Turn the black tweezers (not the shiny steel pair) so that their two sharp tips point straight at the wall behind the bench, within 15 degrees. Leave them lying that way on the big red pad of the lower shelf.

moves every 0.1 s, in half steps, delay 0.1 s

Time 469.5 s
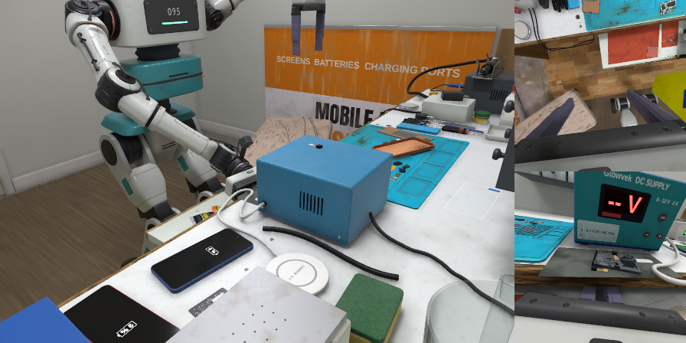C525 R519608423565527429427500432013e415544466 L542538568500600500437500422128e518468640

R473494531508500509500
R471492532510500508500e479474473
R471492532510500508500
R469490534510500508500
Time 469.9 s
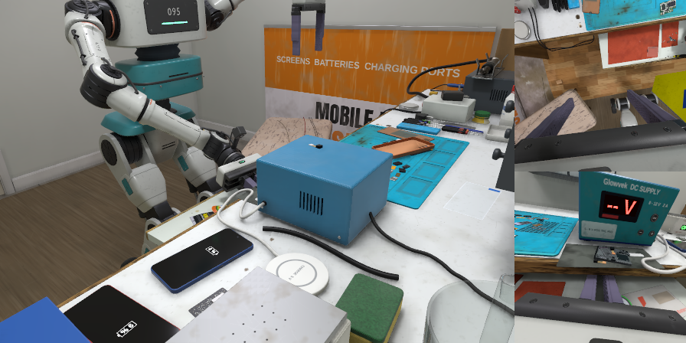C525 R513606429564535431427500432013e411540462 L542538568500600500437500422128e518468640

R467490534510500510500
R469492534510500510500
R473492529510500508500
R474494525510500508500
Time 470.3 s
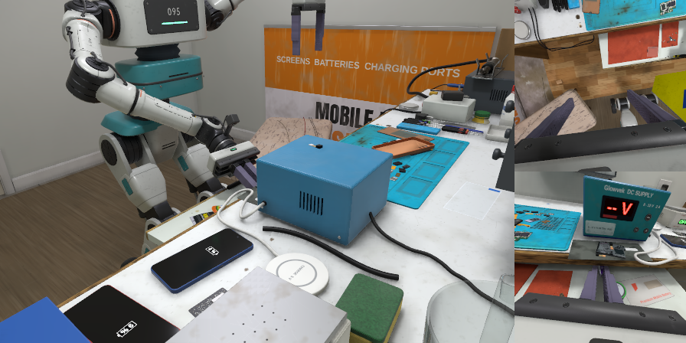C525 R507604437561545434427500432013e406536457 L542538568500600500437500422128e518468640

R479498520
R486498513
R491494508498500498500
R493488507495500495500
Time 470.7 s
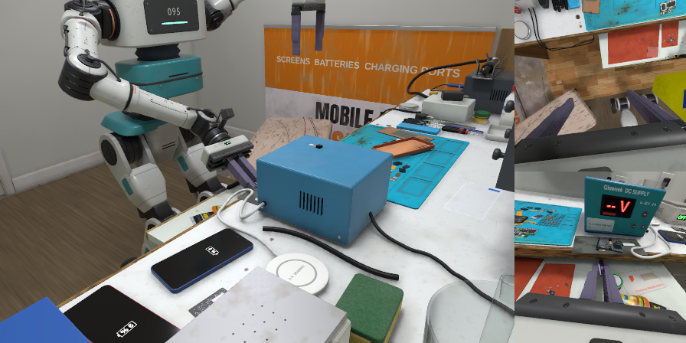C525 R502603441560548436427500432013e403534455 L542538568500600500437500422128e518468640

R483492519492498491500
R469498532488496490500
R459502542485496486500e483522505
R454502549485494484500
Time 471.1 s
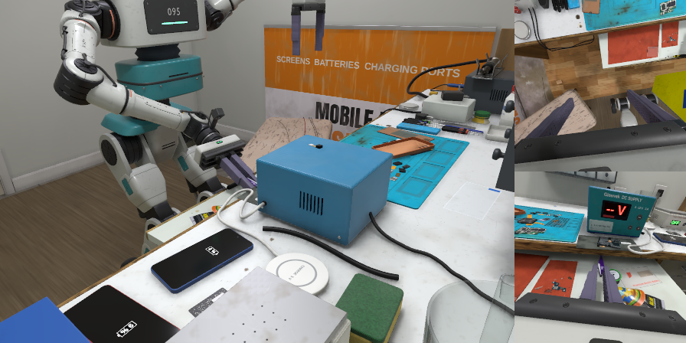C525 R498602446564540434428500430013e400536455 L542538568500600500437500422128e518468640

R445504556485492484500
R435504560485492482500
R435506560484490480500
R439510559485488482500e482536515
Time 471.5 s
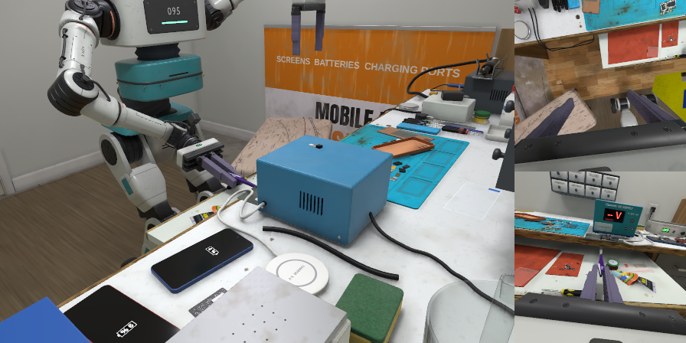C525 R485603459572524435433501426013e395543457 L542538568500600500437500422128e518467640

R444514552485488484500e481536518
R455516545487488486500e467540520
R472510525e472528515
R491504508
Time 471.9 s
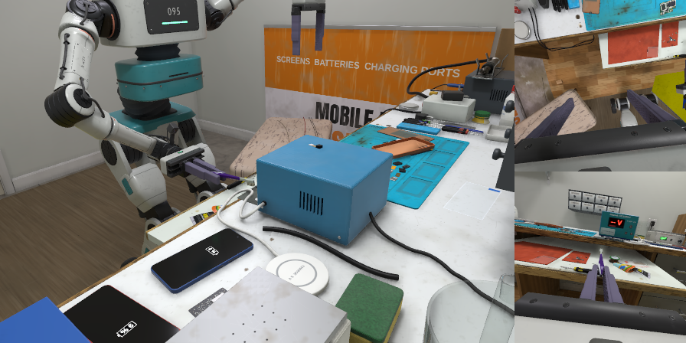C525 R474606470579510440440500420013e389551461 L542538568500600500437500422128e518468640

R502500500500500500500
hold
R503500504
R519504525498504498500
R537506546498508498500
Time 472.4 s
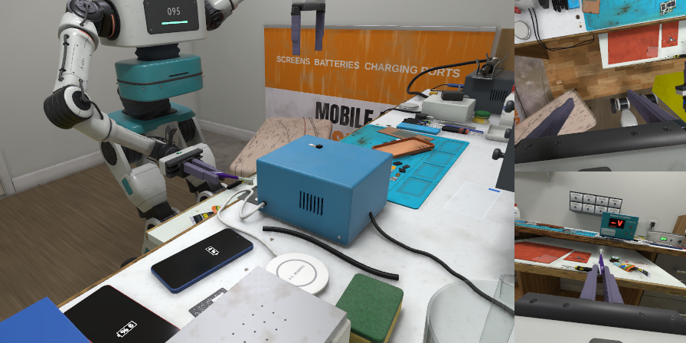C525 R474606470580509440440500420013e388553462 L542538568500600500437500422128e518468640

R545506557500512498500
R540506554500512498500
R524504534
hold
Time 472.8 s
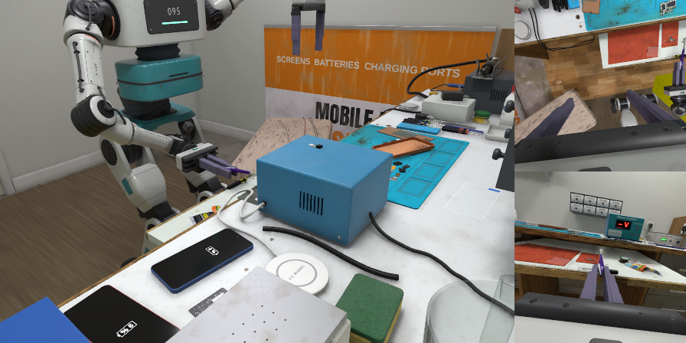C525 R482607481575507434434500425013e398562473 L542538568500600500437500422128e518468640

hold
hold
R506490487508502511500e504478477
R513478471518504521500
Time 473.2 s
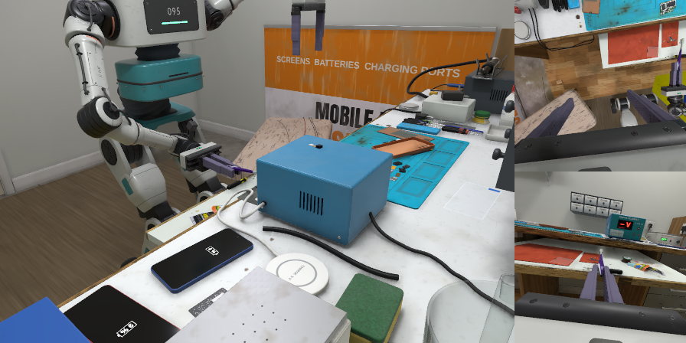C525 R483607483574507434433500425013e399563474 L542538568500600500437500422128e518468640

R528476450520504523500
R538482428518504519500
R545490409515506516500
R547494396512508512500
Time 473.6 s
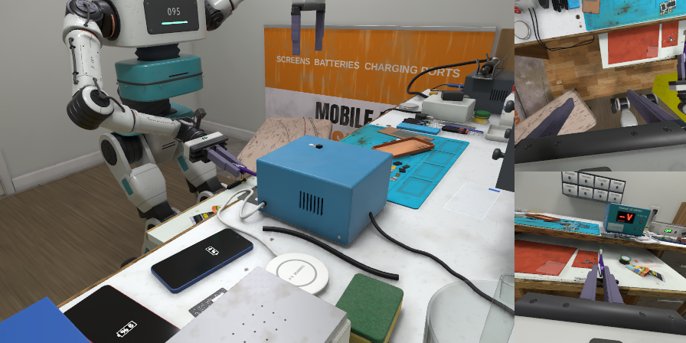C525 R489603472570527433431500428013e398553464 L542538568500600500437500422128e518468640

R548500392507506507500e506460477
R550506394503506504500e514468485
R556508403
R562506414
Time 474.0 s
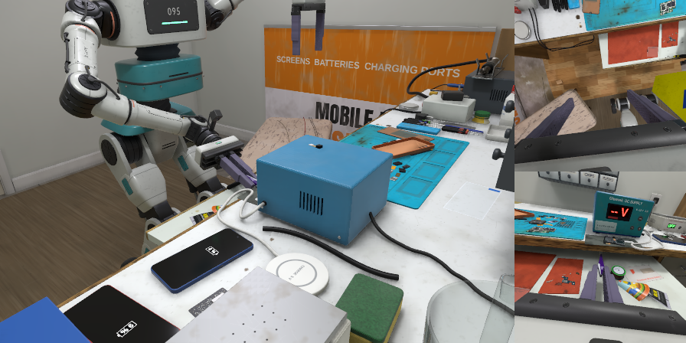C525 R501603445564535431427500432013e401544459 L542538568500600500437500422128e518468640

R562512426497500496500
R558516437492500491500
R551518446490500490500
R546512451490500492500
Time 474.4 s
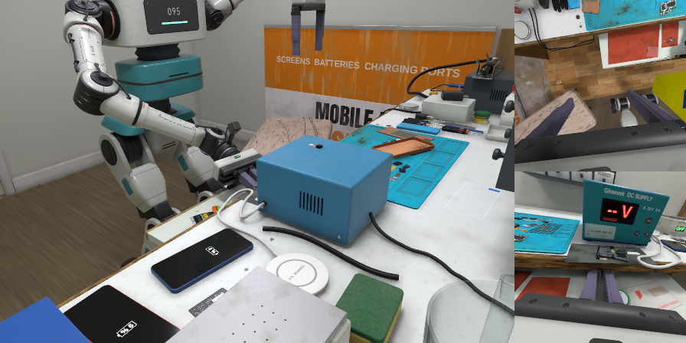C525 R513605431564532430426500432013e407545462 L542538568500600500437500422128e518468640

R538510463493498493500
R531508470495498495500
R526506475
R521504480498500498500
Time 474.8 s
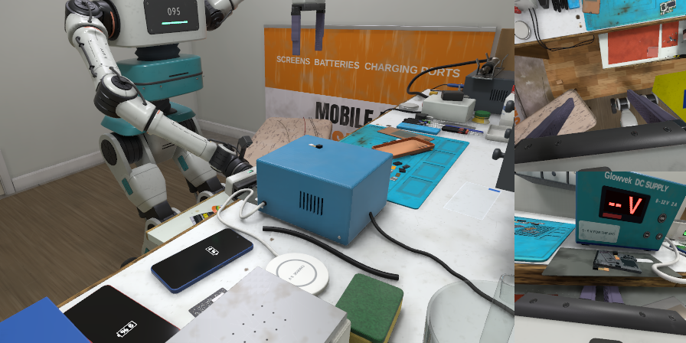C525 R521608421566524429427500432013e415548469 L542538568500600500437500422128e518468640

R516500487
R509500492
R505500495
hold
